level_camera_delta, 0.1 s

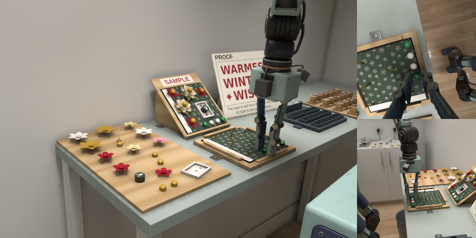R 224 327 757, 0 100 0, 65 0 -76, 22. Base. Camera 363, 1 34 94, 100 -4 0

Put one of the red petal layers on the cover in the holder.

R499487500500500500501 B500500500
